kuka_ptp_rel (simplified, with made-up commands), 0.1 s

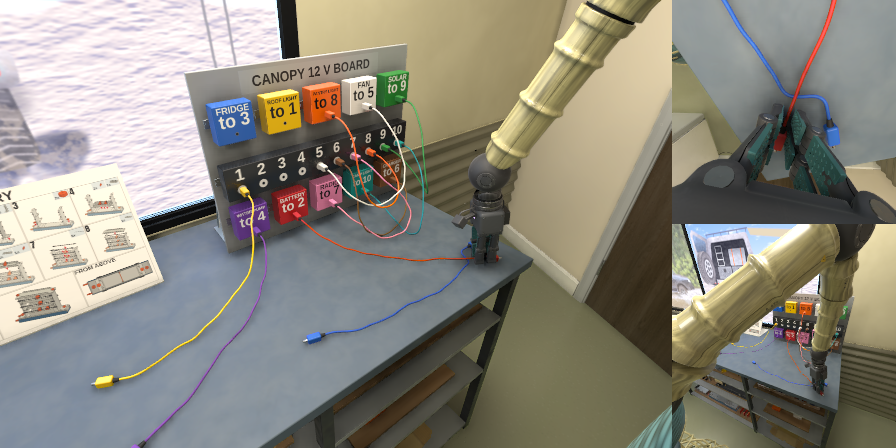R joints 141 39 -17 115 -63 -29 153, 526 -579 871, -10 -11 -99, 74 -67 0, 14. Torso joints 706. Camera 231 162 1439, 64 -54 -55, -66 -75 -3

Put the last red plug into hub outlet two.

PTP_REL {A1 1.92, A2 -0.28, A3 -0.40, A4 0.90, A5 -0.70, A6 -0.78, A7 -2.30}
GRIP(0.0)
